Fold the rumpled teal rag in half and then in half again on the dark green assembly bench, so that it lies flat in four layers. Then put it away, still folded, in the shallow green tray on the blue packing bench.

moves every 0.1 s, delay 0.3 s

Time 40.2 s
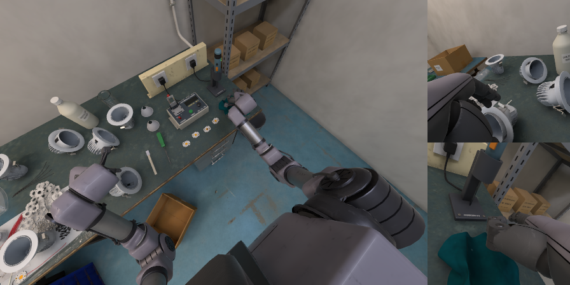C568 R527670376490599508511493599046t552587576i530643597m505652603r480645597l457619590e570642279 L393627273485596524599514507096t515512623i526395624m505394625r484394622l460398603e452640207

R496529487514474504500t501501496l500500499
R495534488513474506500t501501496
R496531490510478507500t501501498l500499501
R498527493508481507500
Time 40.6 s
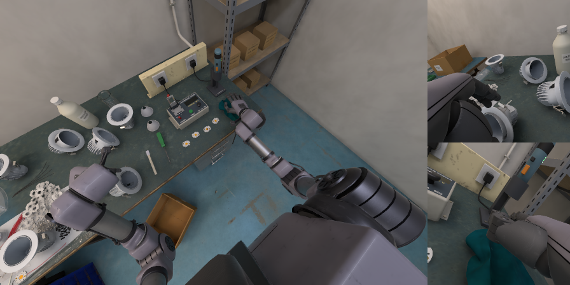C568 R524678370484595528470468590043t554590570i530643596m505653602r480645597l455623584e581643267 L393627273485596524599514507096t515512623i526395624m505394625r484394622l460398603e452640207

R500522497505488505500
R502518501
R502516502
R502515502
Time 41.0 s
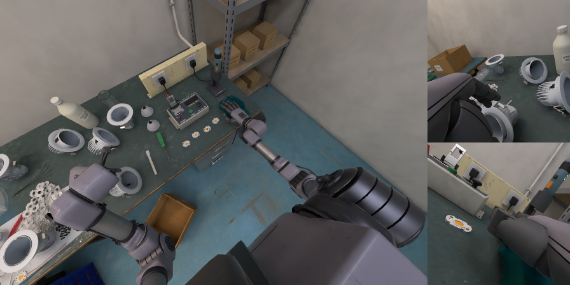C568 R522690366466588534448453571042t555591568i530643596m505653602r480645597l456622585e588642264 L393627273485596524599514507096t515512623i526395624m505394625r484394622l460398603e452640207

R503514502
R503513502
R502511502
R501508502
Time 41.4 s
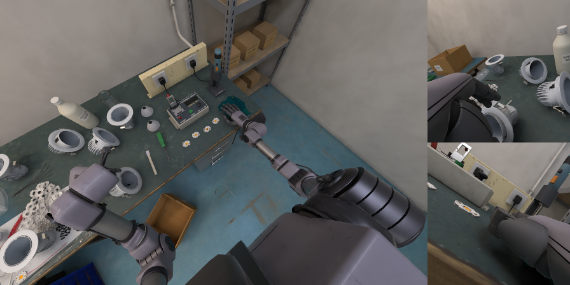C568 R523697367465587534447452570042t555591568i530643596m505653602r480645597l456622585e588641265 L393627273485596524599514507096t515512623i526395624m505394625r484394622l460398603e452640207

R501505501
R501503500t504501501
R501497499t501502501
R501488499t498503502
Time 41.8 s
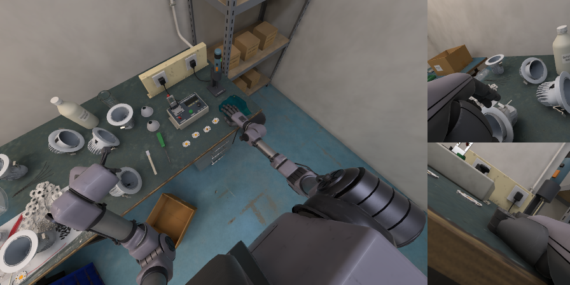C568 R523701368464587534448451570042t555591568i530644596m505653601r480645597l456623584e586641267 L393627273485596524599514507096t515512623i526395624m505394625r484394622l460398603e452640207

R501477500t500502502
R500469501t504500501
R500468501
R500471500t503498499
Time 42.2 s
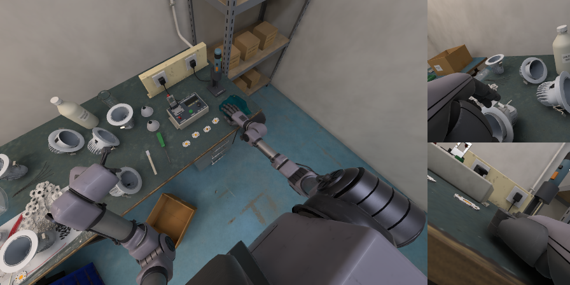C568 R524697368465587534447452570040t556593569i530644596m505653602r480645597l456622585e587641267 L393627273485596524599514507096t515512623i526395624m505394625r484394622l460398603e452640207

R500482499
R500493499t500499499
hold
hold
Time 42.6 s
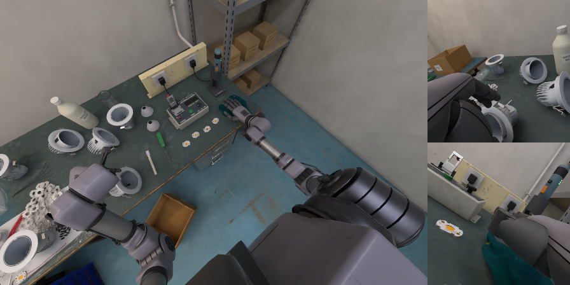C568 R524685368465587534447452570041t560593569i530644596m505653602r480645597l456622585e593639266 L393627273485596524599514507096t515512623i526395624m505394625r484394622l460398603e452640207

R500487505496506496500t503497503i499491509m500488511r501487512l501495506
R502473510491513492500t511482517i495452529m500449524r504457525l505477520
R502465514488518491500t506464534i494449527m500447521r504456522l506475520
R504466515487520491500t484449545i495457516m500458510r503465511l505478515
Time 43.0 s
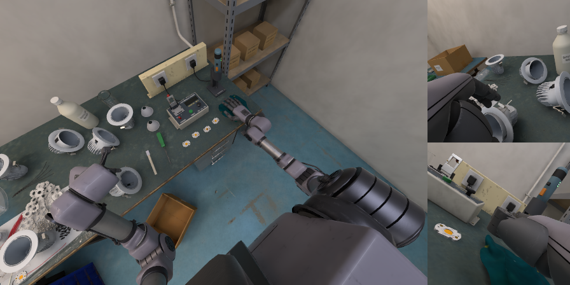C568 R524684368466588533448453571041t560592569i530643597m505653602r480645598l456622585e594639266 L393627273485596524599514507096t515512623i526395624m505394625r484394622l460398603e452640207

R505474515485523494500t451445540i498478503r501484502
R506485514485526499500t448460523i499487500m500491500r501490500l501494503
R505491513484528502500t464478508i499489500m500492500r501491500l501494502
R505493513484527502500i499495500m500490500r501490500l502492502
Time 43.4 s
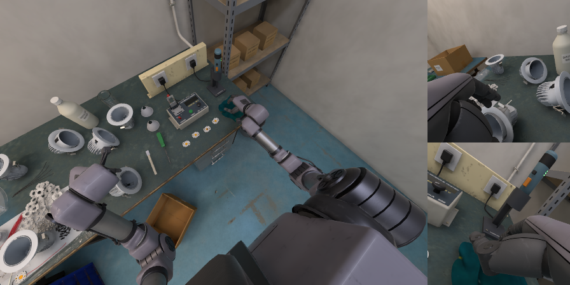C568 R526670373485596523465473590029t561550609i524591625m505598625r485597622l462596606e589639272 L393627273485596524599514507096t515512623i526395624m505394625r484394622l460398603e452640207

R505493514484527502500i500495500m500489500r501489500l502491501
R506493515484527501500i500495500m500489500r501489500l502491501
R506494514484527501500m500489500r500495500l502490500
R506494514484527502500t500508499i500496500m500500499r500495500
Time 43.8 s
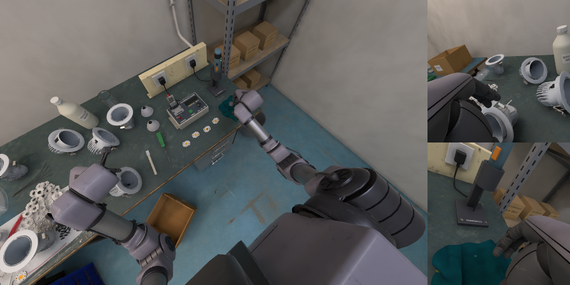C568 R529666378488599505504495600048t516520624i523579625m505587625r486586622l463587609e577639281 L393627273485596524599514507096t515512623i526395624m505394625r484394622l460398603e452640207

R507494514485527502500t500498500i500500501m500499500r500499500l500501500
R507494514485526501500t500499500m500498500r500497500l500501500
R506494512486524501500t500506499i500495499m500495500l500498500
R504495509490518501500t500499500i500500499m500500501l500499500
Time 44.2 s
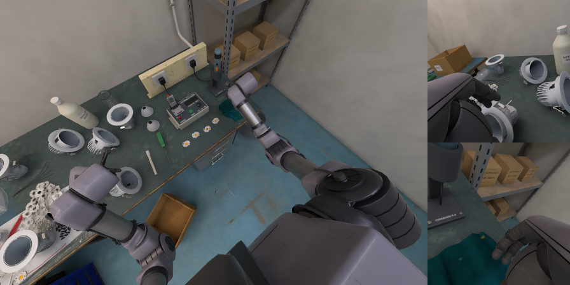C568 R531663384483598488543518589038t515523624i523574625m505578625r487577622l466576609e565635294 L393627273485596524599514507096t515512623i526395624m505394625r484394622l460398603e452640207

R503498504494510501500t500499500i500500499m500501500l501497500
R502500501498503500500t500495501m500499500
Ri500501501l500498500
hold
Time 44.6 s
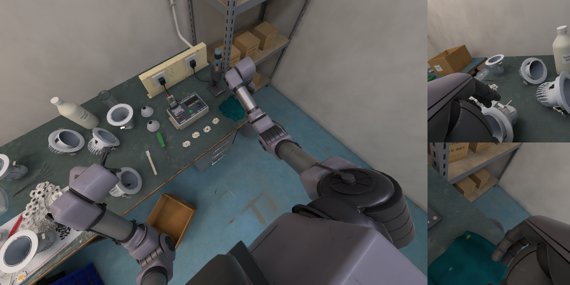C568 R533661388476594477567533567036t515523624i523572625m505576625r487575622l466577609e556626306 L393627273485596524599514507096t515512623i526395624m505394625r484394622l460398603e452640207

R499500500
hold
hold
R499500500
hold
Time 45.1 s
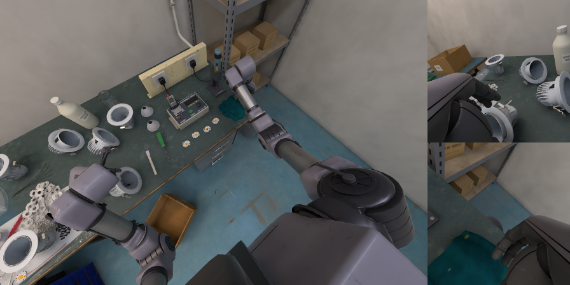C568 R533661388476594476567534566040t515519624i523574626m505574625r487575622l466575609e556625307 L393627273485596524599514507096t515512623i526395624m505394625r484394622l460398603e452640207

hold
hold
R498506497504501496500
R495513495507502492500
R492520492510502489500
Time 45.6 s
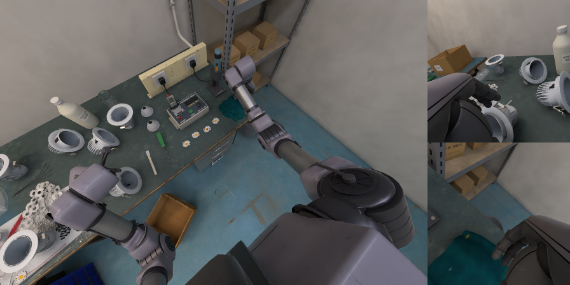C568 R533661388476594476567534566040t515519624i523574626m505574625r487575622l466575609e556625307 L393627273485596524599514507096t515512623i526395624m505394625r484394622l460398603e452640207

R491522493511502488500
R492525493511502488500
R493526494511502489500
R495528495507502493500
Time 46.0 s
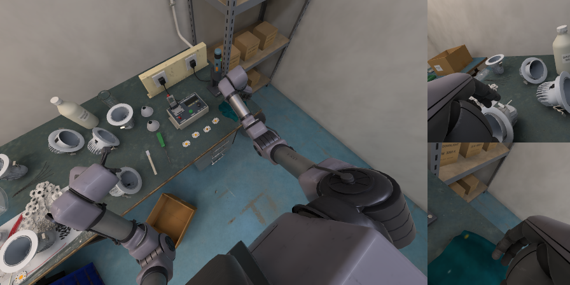C568 R531667386487598488572518567040t515519624i523574626m505574625r487575622l466575609e551629301 L393627273485596524599514507096t515512623i526395624m505394625r484394622l460398603e452640207

R498526498
R500520501
R500514501
R500507500
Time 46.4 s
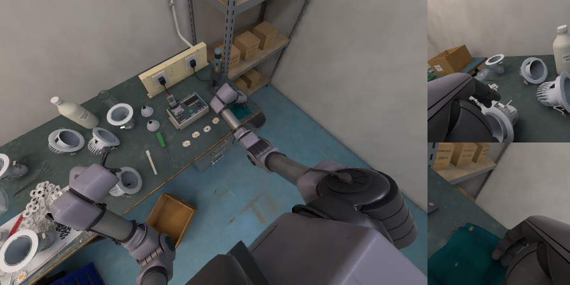C568 R529678384500600500575500566040t515519624i523574626m505574625r487575622l466575609e545634293 L393627273485596524599514507096t515512623i526395624m505394625r484394622l460398603e452640207

hold
Ri500501500
hold
hold
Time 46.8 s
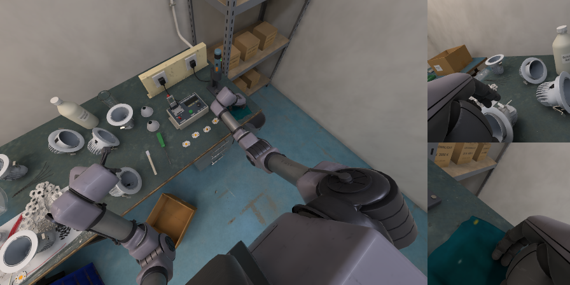C568 R529683385500600501575500566040t515519624i523574626m505574625r487575622l466575609e544634293 L393627273485596524599514507096t515512623i526395624m505394625r484394622l460398603e452640207

Rt500504500i500496500m500497500r500496500l501497500
R500504498t500505500i500495500m500496500r500495500l501496500
Rm500496500r500495500l501496500
R500505498t501505500i499494500m500496500r500495500l501495500
Rt501505500i499494500m500496500r500495500l501495500
Rt501505500m500496500r500495500l501495500
Rt501506500i499494500m500496501r500495500l501495500
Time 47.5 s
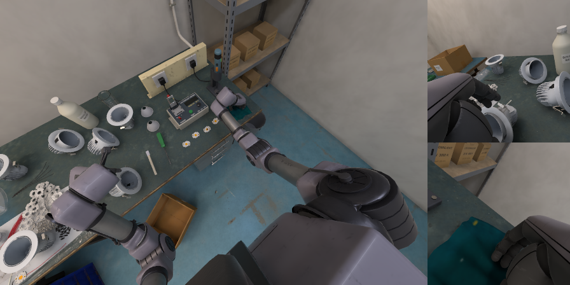C568 R529683385500600501575500566034t514521624i523570626m505570625r487570622l467571609e544634293 L393627273485596524599514507096t515512623i526395624m505394625r484394622l460398603e452640207

Rt501506500i499494500m500496501r500495500l501495500
Rt501506500i499494500m500495500r500495500l501495500
Rt500506500i499493500m500494500r500495500l501494500
Rt500506500i499493500m500494500r500495500l501494500
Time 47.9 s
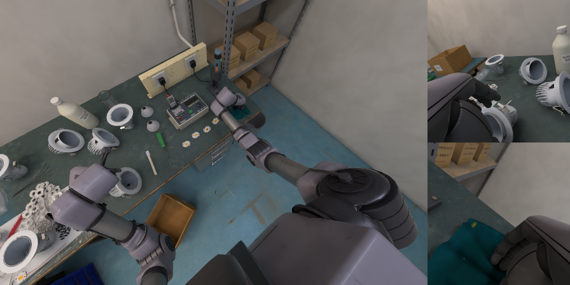C568 R529683385499600501575500566026t514524625i522565626m505566625r488565622l468565610e544634293 L393627273485596524599514507096t515512623i526395624m505394625r484394622l460398603e452640207

Rt500507499i499492499m500495500r500495500l501494500
Rt500507499i499492499m500494500r500494500l501494500
Rt500507500i499493499m500495500r501494500l501494500
Ri499494499m500495500r501494500l501494500
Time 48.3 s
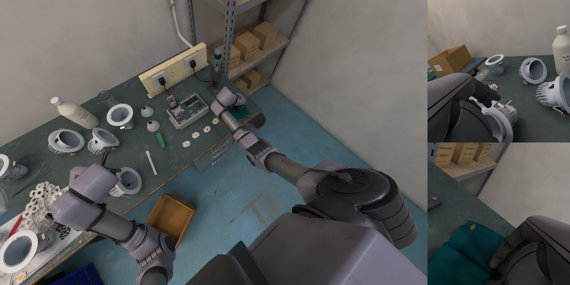C568 R529682385499600501575500566014t515530625i521558626m505559626r488559622l470558610e544634293 L393627273485596524599514507096t515512623i526395624m505394625r484394622l460398603e452640207

R500506497t501506500i500495499m500495500r501494500l501495500
R501506497t501502499m500494500
Rt501510497i500495498m500498499
Rt503525491i499487495m500495497
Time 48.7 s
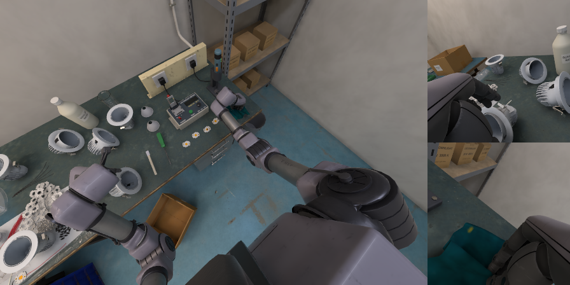C568 R529683385499600501575500566002t514535625i521551626m505553626r489552622l471551610e544634293 L393627273485596524599514507096t515512623i526395624m505394625r484394622l460398603e452640207

R500505496t505538482i498481491m500492494
Rt506542478i498479489m500490494
hold
Rt506540479i498478489
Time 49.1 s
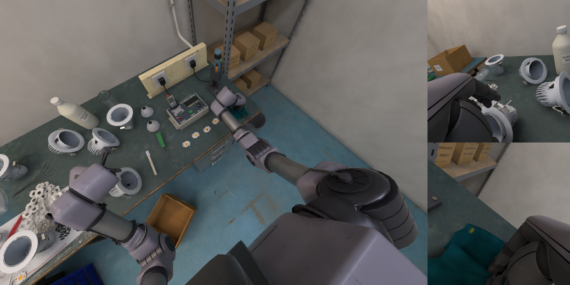C568 R529683385499600501575500566000t514535625i521549625m505550626r489548622l472548610e544634293 L393627273485596524599514507096t515512623i526395624m505394625r484394622l460398603e452640207

R502505498
hold
hold
R502493499
R503484499
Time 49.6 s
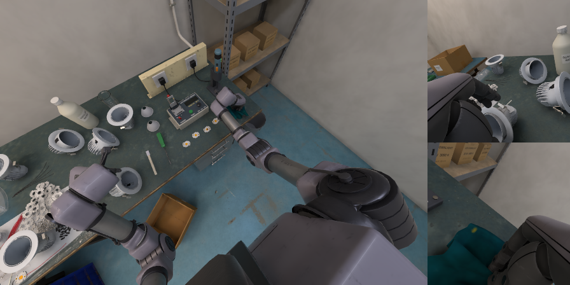C568 R529683385499600501575500566000t514538625i521550626m505551625r489547622l472548610e544634293 L393627273485596524599514507096t515512623i526395624m505394625r484394622l460398603e452640207

R505471503
R508463507500500499500
R516464514501500498500
R524471521502501497500
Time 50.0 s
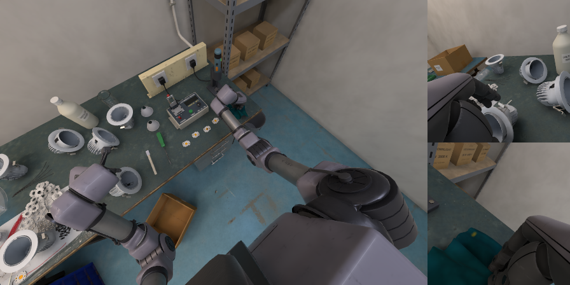C568 R530678385500600500575500566000t514538625i521551626m505551625r489547622l472548610e545634293 L393627273485596524599514507096t515512623i526395624m505394625r484394622l460398603e452640207

R530480526503501496500
R532486529503501495500
R533489529503502495500
R533492530504502495500
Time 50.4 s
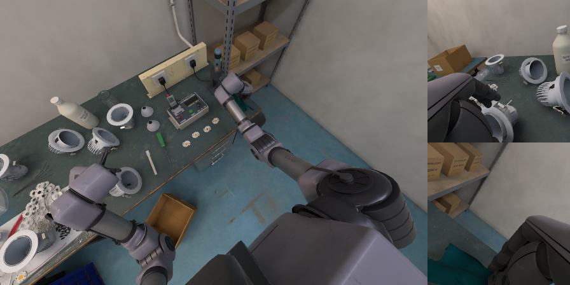C568 R538664392503600502576497565000t514538625i521551626m505551625r489547622l472548610e549631298 L393627273485596524599514507096t515512623i526395624m505394625r484394622l460398603e452640207

R531504527506501493500
R527517523508501490500
R521531516510501488500
R514540511511500487500
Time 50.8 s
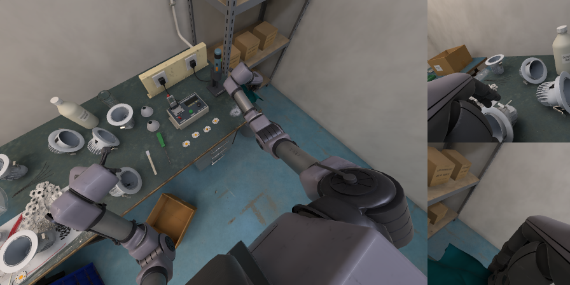C568 R552660405510599507576487563000t514538625i521551626m505551625r489547622l472548610e553625307 L393627273485596524599514507096t515512623i526395624m505394625r484394622l460398603e452640207

R500540500510499489500
R486533489507499492500
R473522480504500495500
R466512473502500498500
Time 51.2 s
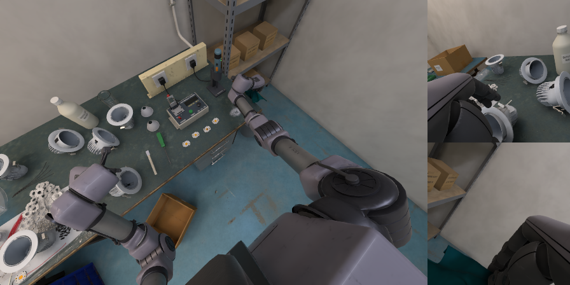C568 R561671411525595518574469560000t514539624i521551626m505551625r489547622l472548610e551622309 L393627273485596524599514507096t515512623i526395624m505394625r484394622l460398603e452640207

R463505471
R464503470
R465501472
R466501473
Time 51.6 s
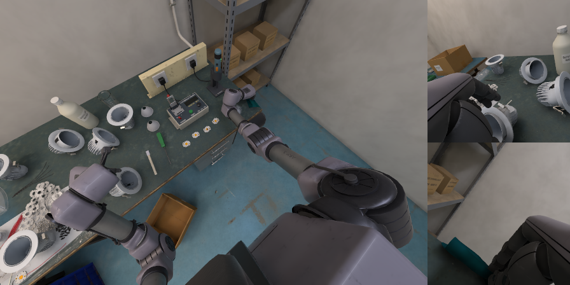C568 R549681403532591525571459558000t513539624i521551626m505551625r489547622l472548610e545626303 L393627273485596524599514507096t515512623i526395624m505394625r484394622l460398603e452640207

R473500479
R481500484
R491500493
hold
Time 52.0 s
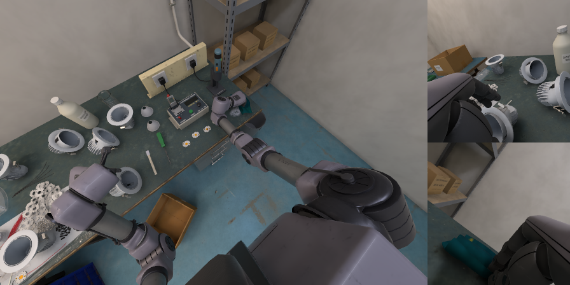C568 R535681391532591525571459558000t513539624i521551626m505551625r489547622l472548610e539632294 L393627273485596524599514507096t515512623i526395624m505394625r484394622l460398603e452640207

hold
R500500500
Rt507537480i498478489
Rt505525488i499488495m500497497r499506501l499506501
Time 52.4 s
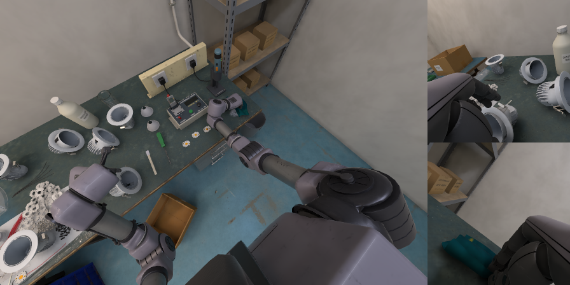C568 R531681388532591525571459558000t513539624i521551626m505551625r489547622l472548610e537633291 L393627273485596524599514507096t515512623i526395624m505394625r484394622l460398603e452640207

Rt502500498i501508500m500512500r499516501l496518501
Rt501482501i502520501m500521501r498524500l495523500
Rt501477501i502523499m500518500r498517499l495522499
Ri502519499m500514500r499508499l498511499
Rt500486500i501508499r499506499l499505499
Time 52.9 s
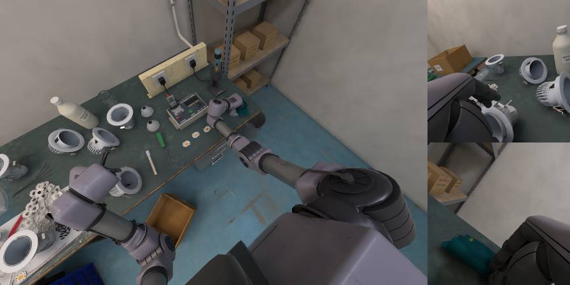C568 R531681388532591525571459558000t514540624i521553626m505554625r489553623l470554611e537633291 L393627273485596524599514507096t515512623i526395624m505394625r484394622l460398603e452640207

Rt500488500i500501500m500503500
Rt500488500
Rt500488501
Rt500488501
